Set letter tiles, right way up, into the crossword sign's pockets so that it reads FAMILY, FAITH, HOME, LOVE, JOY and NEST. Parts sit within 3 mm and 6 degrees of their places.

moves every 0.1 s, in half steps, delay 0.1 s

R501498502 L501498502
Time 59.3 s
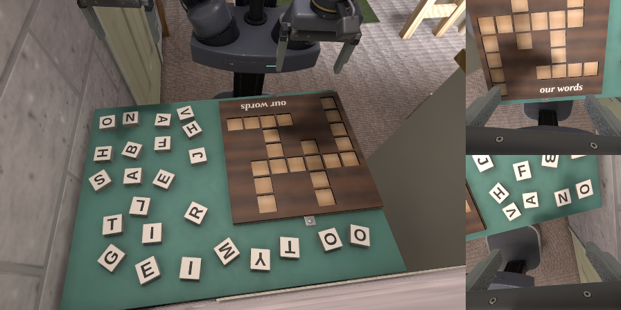C562 R443594372500600500400500505110e444529450 L539596352500600500400500505110e579531420

B502500505
B506502516
L501500502 B512504532
B517506547
B522507560
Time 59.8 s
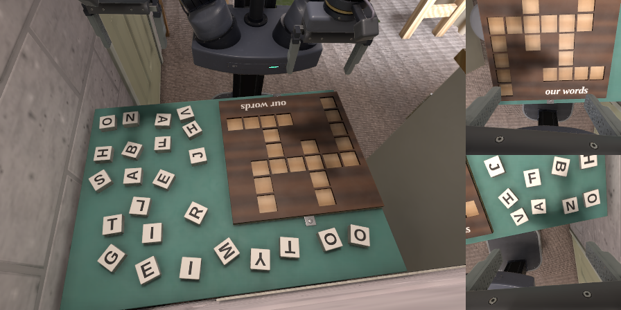C562 R453594361500600500400500496110e447529439 L550596350500600500400500496110e584532420

B524508567
R501498504 B526509573
B525509571
B524508569
B521507559
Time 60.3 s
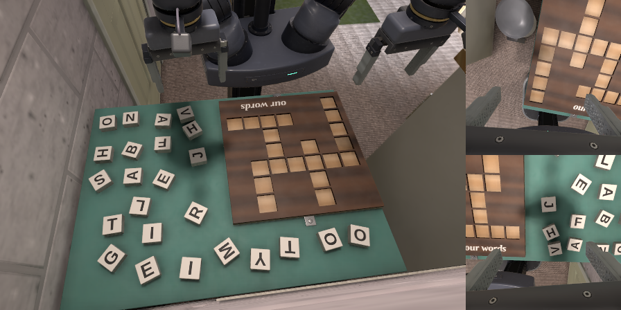C562 R487594335500600500404500471110e462529409 L585596347500600500404500472110e600531424

B517505548
B512504535
B506502517
hold
hold
